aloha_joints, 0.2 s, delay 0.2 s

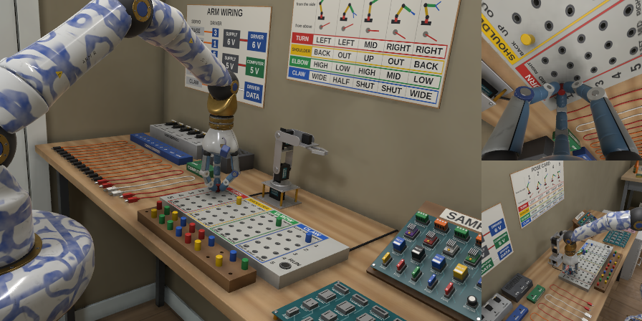R joints -18 50 -4 74 4 56 -107, 608 156 21, 0 0 -100, -51 86 0, 7, tips 0 -12 146, 10 6 146, -10 6 146. Torso joints 502. Base. Camera -33 -687 415, 62 73 -29, 78 -63 7
[-0.320, 0.870, -0.072, 1.298, 0.067, 0.973, -1.866, 0.05, 0.000, -0.012, 0.146, 0.010, 0.006, 0.146, -0.010, 0.006, 0.146, 0.502, 0.000, 0.000, 0.000]

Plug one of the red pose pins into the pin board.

[-0.320, 0.877, -0.071, 1.300, 0.067, 0.964, -1.866, 0.00, 0.000, -0.006, 0.143, 0.001, 0.000, 0.141, -0.002, 0.001, 0.141, 0.502, 0.000, 0.000, 0.000]
